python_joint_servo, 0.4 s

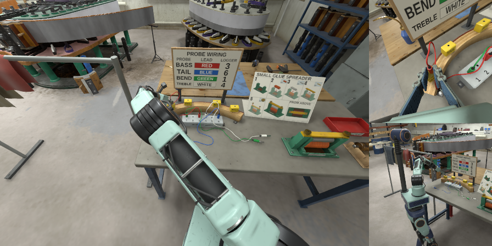R joints -67 67 -29 58 -25 39 83, 623 507 129, 73 -7 -68, -10 -99 -1, 18. Torso joints 436. Base. Camera -6 163 710, 62 24 -74, 35 -94 0
arm.servo_j([-1.165, 1.176, -0.501, 1.004, -0.442, 0.675, 1.456])
arm.gripper.move(0.018)
torso.move(0.436)
base.move(0.000, 0.000, 0.000)

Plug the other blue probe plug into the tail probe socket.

arm.servo_j([-1.178, 1.171, -0.509, 1.022, -0.445, 0.668, 1.468])
arm.gripper.move(0.032)
